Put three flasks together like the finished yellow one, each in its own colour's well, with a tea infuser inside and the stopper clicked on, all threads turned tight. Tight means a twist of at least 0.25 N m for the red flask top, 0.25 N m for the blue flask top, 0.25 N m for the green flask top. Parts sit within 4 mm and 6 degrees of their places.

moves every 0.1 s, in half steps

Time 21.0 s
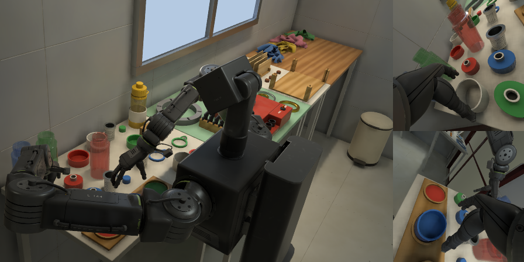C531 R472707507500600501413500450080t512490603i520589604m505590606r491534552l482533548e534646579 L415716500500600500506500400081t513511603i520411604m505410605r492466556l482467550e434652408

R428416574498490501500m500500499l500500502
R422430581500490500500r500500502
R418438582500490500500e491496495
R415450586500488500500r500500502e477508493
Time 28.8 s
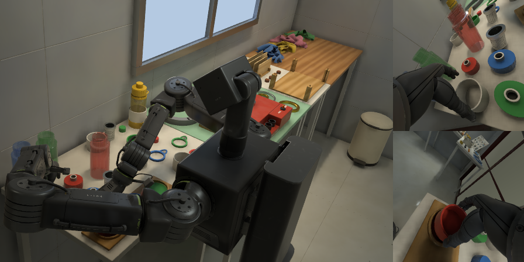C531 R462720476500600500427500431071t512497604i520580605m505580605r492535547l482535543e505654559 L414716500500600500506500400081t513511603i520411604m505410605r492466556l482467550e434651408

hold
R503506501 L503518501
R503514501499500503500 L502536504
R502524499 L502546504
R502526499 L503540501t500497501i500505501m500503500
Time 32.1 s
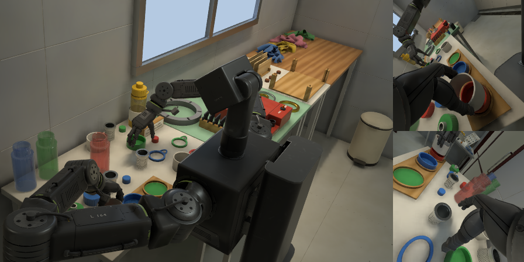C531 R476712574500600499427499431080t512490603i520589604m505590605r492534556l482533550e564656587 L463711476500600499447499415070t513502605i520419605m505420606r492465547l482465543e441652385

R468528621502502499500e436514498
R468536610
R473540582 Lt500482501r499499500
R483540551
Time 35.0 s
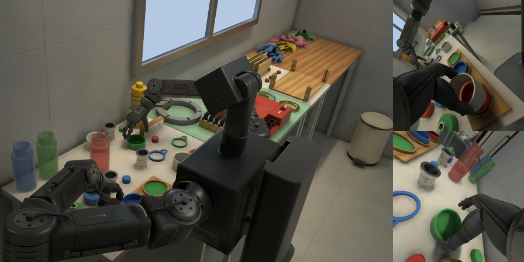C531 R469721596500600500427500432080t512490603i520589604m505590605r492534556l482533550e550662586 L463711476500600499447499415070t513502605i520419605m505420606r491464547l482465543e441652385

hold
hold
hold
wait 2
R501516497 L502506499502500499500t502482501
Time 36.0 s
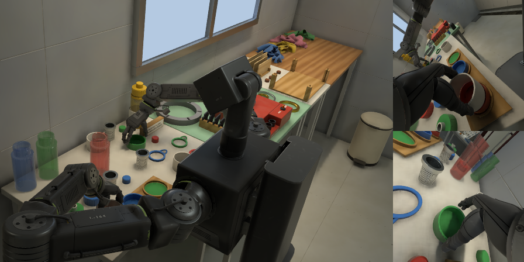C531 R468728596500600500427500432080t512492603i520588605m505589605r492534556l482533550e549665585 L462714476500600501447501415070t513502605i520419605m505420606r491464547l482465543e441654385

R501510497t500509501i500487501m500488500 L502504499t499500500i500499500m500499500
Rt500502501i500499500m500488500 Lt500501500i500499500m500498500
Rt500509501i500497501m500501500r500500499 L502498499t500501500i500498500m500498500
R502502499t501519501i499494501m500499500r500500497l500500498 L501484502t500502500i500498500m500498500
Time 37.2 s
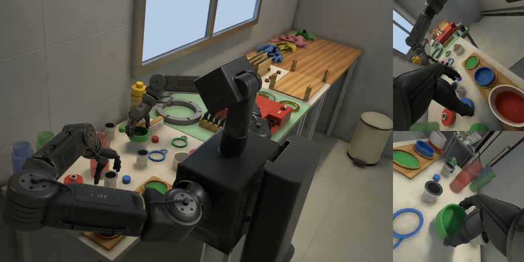C531 R472712586500600501431500428071t512499604i520582605m505582606r492534550l482533545e558657587 L457694497500600500447500415070t512502605i520421605m505419605r491466555l482467550e436643405

R544462378498482501500e548484500 L469464612t500496500i500503500m500505500
R547480374497482499500t502521500r500501498l500501499e539492500 L467468613t500496500m500503500
R548492371497482499500e532492499 L468472615t500496500i500502500m500503500
R548502371497482499500 L466474616501500502500t500499500i500501500
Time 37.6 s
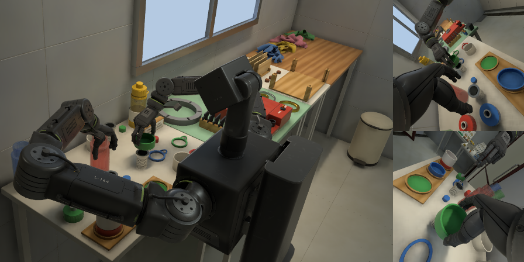C531 R480707565500600501439500421071t513499604i520582605m505582606r492534548l482534544e566654587 L451688517501600500447500415061t512498605i520424605m505424605r491466555l482467550e435641424

R549508369497480499500 L466478616t500495500i500503500m500503500
R548514371497480499500t501521500r499501499l500501499 L467486613t501500500i499500500m500501500e525510620
R548522371497482499500 L468496606i500499500m500499500
R545536379497482499500 L477508580t500502500i500499500m500499500
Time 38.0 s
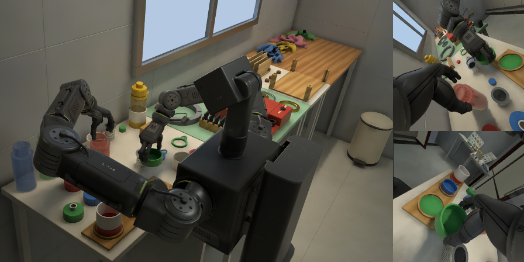C531 R488709543500600501448500415071t513499604i520583605m505582606r491535547l482535543e568654586 L445685537501600500447500415059t513496605i520425605m505425605r491466555l482467550e439642445

R541548390500484500500 L483518551
R530554419500488500500 L491516524
R518550448
R507532477
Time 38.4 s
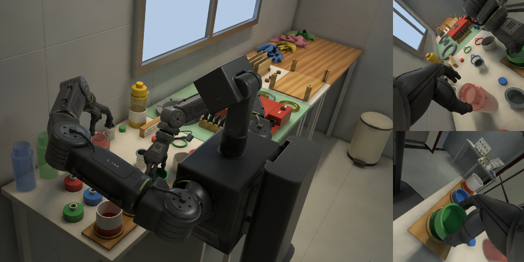C531 R494718528500600501454501411071t513499604i520583605m505582606r491535547l482535543e563656587 L443687544500600500447500415060t513497605i520425605m505425605r491466555l482467550e441645453

R504516489
hold
hold
L500500496
L500502496
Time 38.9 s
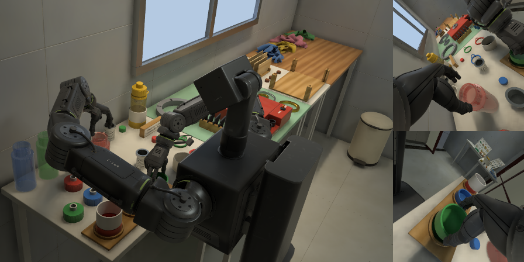C531 R494720527500600500455500411071t513499604i520583605m505582606r491535547l482535543e563657587 L443688545500600500447500415060t513497605i520425605m505425605r491466555l482467550e441645453

R499504498501500502500 L500520496
R499512498502500504500e496500500 L500538496
R499522498e494502501 L500546496
R501526497 L498542496t500498500i500502500m500503500
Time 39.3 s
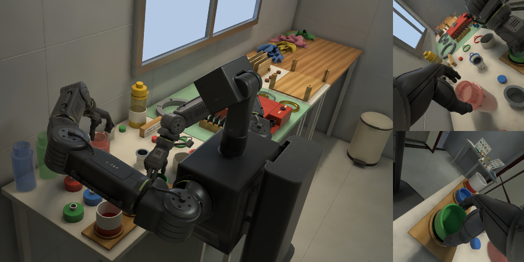C531 R494722527499600501455500411071t513499604i520583605m505582606r491535547l482535543e562657587 L443693544500600500447500415060t513497605i520425605m505425605r491466555l482467550e440648453

R501522497 L500528496t500492500i500508500m500508500
R501514497t500516500i499490501m501494500r500501500 L500516496t500489500i500512500m500512500
R501506497t500505501i500497501m500498500 L501504497500500500500t500489500i500511500m500511500
R501502497t500499500i500501500m500501500r500499500 L501500497t500500499i500500499m500499500
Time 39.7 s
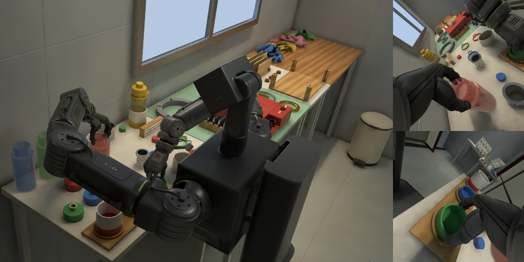C531 R494726527498600501455500411072t513498604i520583605m505583605r491536547l482535543e562658587 L442697544500600500447500415047t513492605i520432606m505433606r491466555l482467550e440650452

Rt500499500i500501500m500501500r500499500 Lt500492499i499501499m500501499l501500499
R501496497t500499500i500502500m500502500 L501496497t501484498i499505499m500505498r500500498l501500498
R499480498t500499500i500502500m500503500 L500480496t501481498i499508500m500508498
R499460503t500494499i500505499m500505500r500500501l500499501 L502456495t501483498r500500497l501500498e504476500
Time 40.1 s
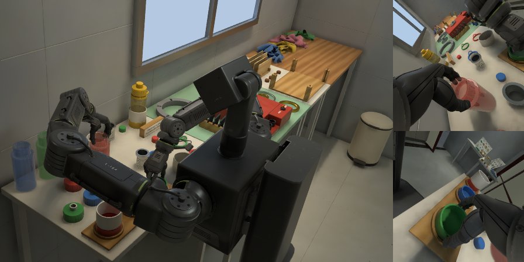C531 R494725527498600501455500411077t513496604i520586605m505585606r491535547l482535543e562658587 L442696544500600500447500415046t513490604i520431605m505432605r491466554l482467548e440650453

R495430518500504500500t500493499r500500503 L503420488t501481497i499512499m500511498l501500498e506458495
R490408537500508500500m500503500r500499503l500498504 L508392479r500500498e508444488
R480406564500514500500t500498500r500499506l500499503 L513378461r500500498l500500498e504438470
R470420585500520500500 L519380444e500438452
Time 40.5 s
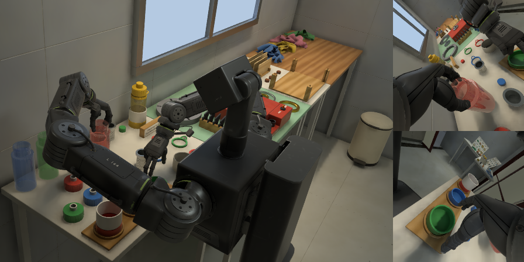C531 R492711533498600501451500413080t513489603i520590604m505589606r492534551l482533546e567654587 L443680541500600500447500415045t513490604i520432605m505433605r492467551l483467546e441641450

R457444605500524500500l501500501 L523396420i499510499m500510498r500500498l500500498
R446468614500528500500r500500502l501500501 L528418400
R433488615501530497500l500500501 L533448382r500499498l500499498
R424504610502532499500l500500501e457494502 L536472370e487482377
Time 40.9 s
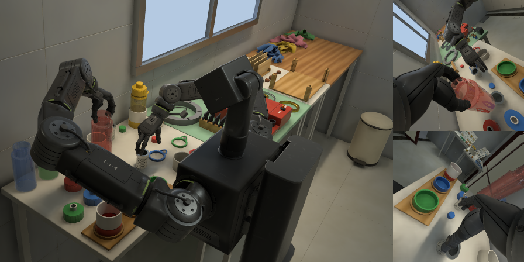C531 R483704552499600500438499422080t513489603i520590604m505589606r492533555l482533547e568653586 L448665526499600501447500415045t513490604i520432605m505433605r492466549l482467544e439632434

R415518604502532499500i500500501l500500501e439496501 L538496365e492494372
R407526596502532499500l500500501e427500498 L540510364e498504372
R398530587502532499500l500500501e412508495 L541518366t502481497r500499499l500499499e505516373
R393532578503532501500l500500501e401510489 L539522367e511524377
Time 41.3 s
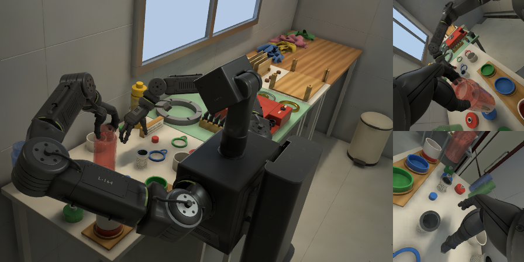C531 R467708570500600499424500435080t513489603i520588605m505589606r492533555l482533549e557653586 L455665503499600501447500415045t513490604i520432605m505433605r492466548l482466543e439632411

R386532568503532501500e393514482 L539522367e519530376
R380532560503532501500l501500501e385520472 L537522372
R377530548503530501500e374526462 L533518396
R379528538503528501500e375530450 L523514424t501481497r500499499
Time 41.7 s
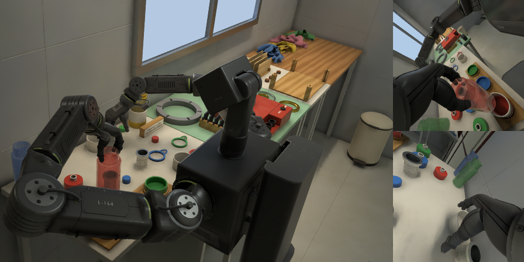C531 R447713581501600499413500450080t513489603i520588605m505589606r492533555l482533550e537656582 L461669481499600501447500415045t513490604i520432605m505433605r492465547l482465543e443637390

R400524527501524502500 L514508457
R427518517501518502500
R458510508
hold
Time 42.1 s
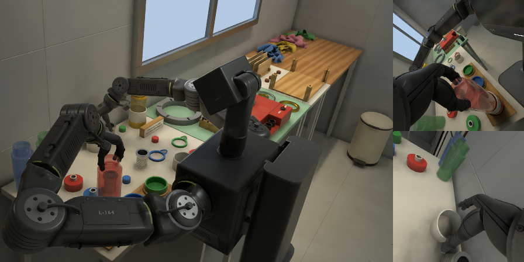C531 R432716585501600499408500460080t513489603i520588605m505589606r492533555l482533550e522661575 L462670476500600500447500415045t513490604i520432605m505433605r492464547l482465542e444639385

hold
hold
hold
hold
hold
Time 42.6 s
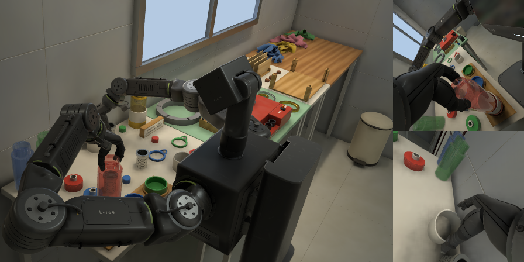C531 R431716585500600499408500461080t513489603i520588605m505589606r492533555l482533550e521661574 L462670476500600500447500415045t513490604i520432605m505433605r492464547l482465542e444639385

R504500500
L504498498
hold
hold
hold
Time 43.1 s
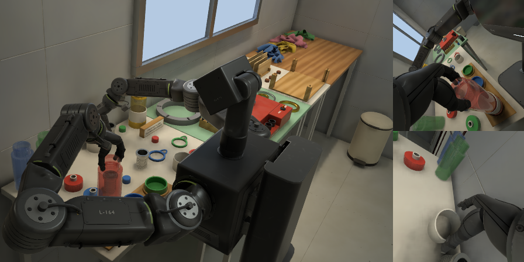C531 R431717585500600500408500461080t513489603i520588605m505589606r492533555l482533550e522661574 L463670476500600500447500415045t513490604i520432605m505433605r492464547l482465542e444639385

R502518499 L503506501499500498500
R502536499 L503514501
R502544499 L503522501499500498500t500481497
R502538499t500503501i500497501m500497500 L502526499
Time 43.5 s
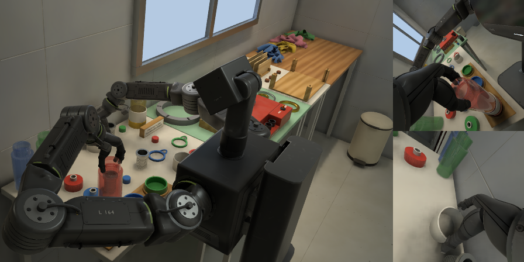C531 R431721585500600499408500461080t513489603i520588605m505589606r492533555l482533550e521664574 L463672476501600500447500415045t513490604i520432605m505433605r492464547l482465542e444640385

R504526498t500508501i500492500m500492499 L502538499
Rt500512501i500489500m500489500 L503548497
Rt500512500i500499500m500488500 L501558497
Rt500503501i500501500m500500501 L502560499
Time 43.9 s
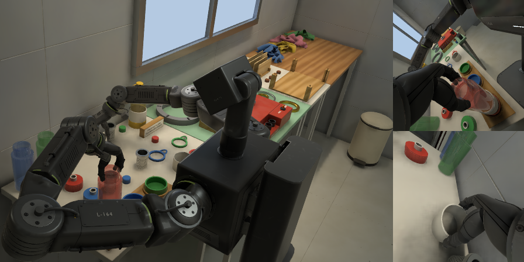C531 R431725585500600500408500461071t513498604i520582605m505580605r492533555l482533550e521666573 L463681476501600500447500415045t513490604i520432605m505433605r492464547l482465542e443644384

R502500499t500508502i499495502m500498500r500501498l500500499 L502562499
R502498499t500515502i499489502m500493500r500500497l500500498 L502556499e496518500
R504482494t500517502m500492500 L504542498e497510499
R509462485500498500500t501518501i499489501m500492500r500500498l501500498 L502526499t500486498i499508499m500507498
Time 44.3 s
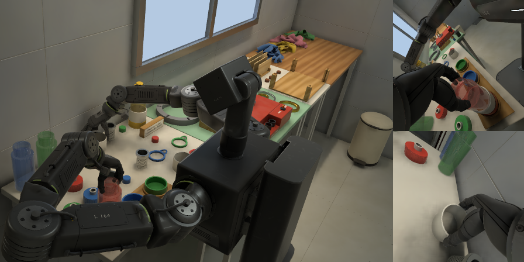C531 R431724585500600499408500461070t512498605i520582606m505580606r492534553l482533548e521665573 L463691476501600500447500415045t513490604i520432605m505433605r492464547l482465542e443647384

R522436462500494500500r500500498l501500498e533450520 L502512499t500495500i499503500m500503500e499500503
R539422435500490500500r500500498e550434528 Lt500501500i500499500m500499500e499502503
R553426408500486500500r500500498l500500498 L504500498t500501500i500498500
R562438394500484500500 L504496498t500501500i500498500m500498500
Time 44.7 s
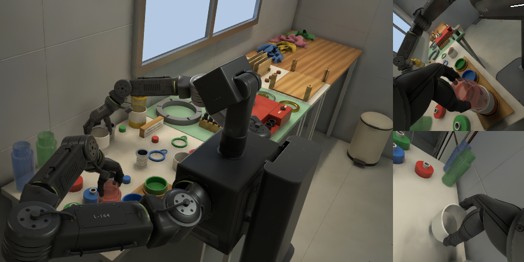C531 R436713576500600500410500456070t513498605i520581606m505580606r492534551l483533546e529655578 L463693476501600500447500415049t512492604i520431605m505431605r492464547l482465542e443647384

R567454385500484500500r500500498l500500498 L500482500500498500500t500502500i500498500m500498500
R567464380499482498500e547456512 L495466504500496500500t500505500i500495500m500494500r500501501l500500501
R568472378497482499500e536458506 L476444515500490500500i500495500m500494500l500501503
R567476376497480499500e529460502 L455432527500482500500r500500504l501501505
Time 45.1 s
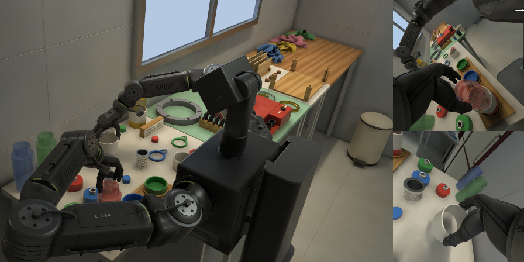C531 R448706556500600501415500447070t513498605i520581606m505580606r492533549l482533544e538647581 L461688477501600500449500414058t512496604i520426606m505426606r492465547l481466543e443646384

R569482375497480499500r500501499l500501499e523462498 L428438541500472500500t500501500r500501504l500500504
R569486375499480498500e513464494 L411454551501464502500r500501506l500500502
R569488375499482498500 L399474558501458502500l500500501
R569490375500482500500 L393488560501456502500r500500503l500500501
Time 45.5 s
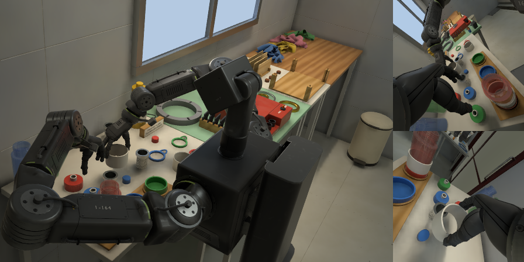C531 R460703534500600501421500438070t513498605i520581606m505580606r492534548l482534543e542640580 L447679485502600500467500406060t512497604i520425605m505424605r492466554l482466547e441641390

R571496374498482501500r499501499l500501499 L392502561501456502500r500500502l501501503e483486556
R571504374497480499500 L390510562501456502500e485486559
R568516378497480499500 L390516562499456503500e485488564
R563528387499482498500 L389520560500456504500e484494568
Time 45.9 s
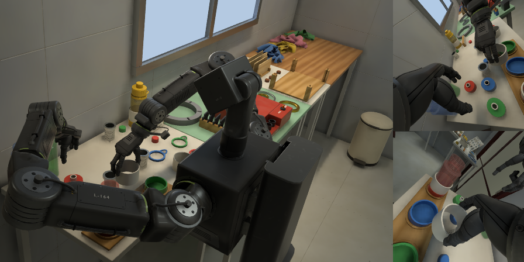C531 R471704513500600501429500430070t513498605i520581606m505580606r491535547l482535542e539634577 L427680496502600500492500400060t512497604i520425605m505424605r492466556l482467550e438639401

R549538413499486498500 L391522559500456504500e486496572
R532540444 L391522559502454504500e488498577
R516530473 L392522561502454504500e490502585
R509514490498498501500 L392520563502456504500e491508594
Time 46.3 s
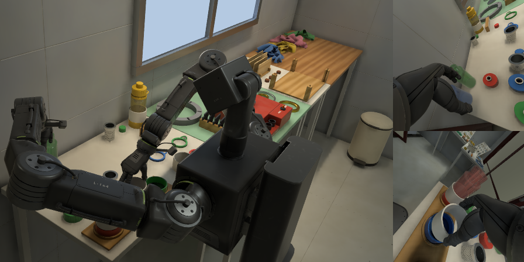C531 R478710501500600501433501426070t513498605i520581606m505580606r491535547l482535542e531633573 L408683506502600500519500402060t512497604i520425605m505424605r492466556l482467550e436638414

L396520561500458504500e496514598
L403520556500460504500e499518601
L422516546499466503500e504520588
L444512531501476502500e505518566
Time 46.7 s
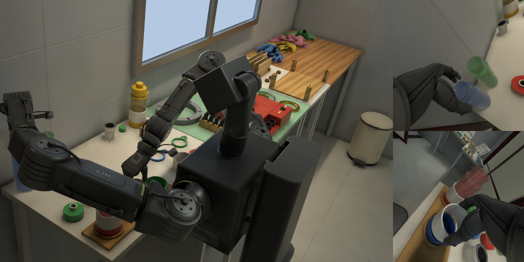C531 R478711501500600500433500425070t513498605i520581606m505580606r491535547l482535542e531633573 L390687516501600499542499409060t512497604i520425605m505424605r492466556l482467550e435641430

L471506517502486504500
L489504505
hold
hold
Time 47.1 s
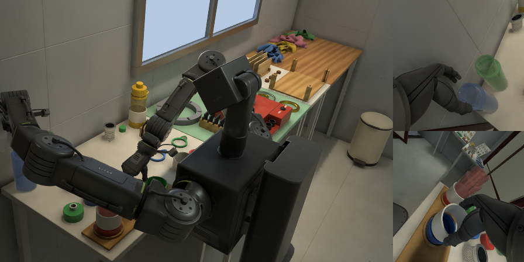C531 R478711501500600500434500425070t513498605i520581606m505580606r491535547l482535542e531633573 L386688519500600500547500412060t512497604i520425605m505424605r492466556l482467550e436642434

hold
R501508502 L502520499
R501516502 L500538500
R500520500e491510500 L500548500
